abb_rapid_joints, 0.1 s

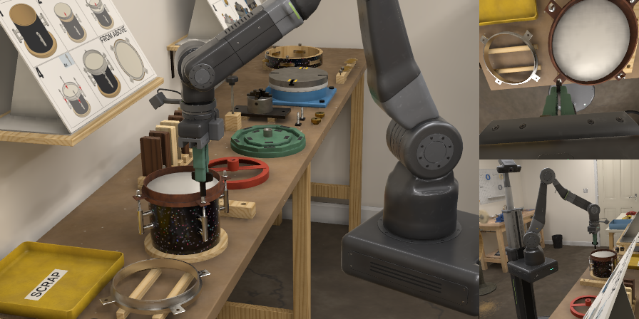R joints -48 27 95 0 58 26, 396 275 1037, 0 0 -100, 37 -93 0, 5. Torso joints 509. Base. Camera -594 1350 1618, 60 -72 -36, -78 -63 -3
MoveAbsJ [-48.0,26.9,95.4,-0.2,57.6,26.2], vmax, fine, tool0;
g_MoveTo 5.0;
Set_torso [509.1];
Set_base [0.0,0.0,0.0];

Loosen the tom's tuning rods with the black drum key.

MoveAbsJ [-48.1,27.2,95.7,-0.2,57.0,26.3], vmax, fine, tool0;
g_MoveTo 0.1;
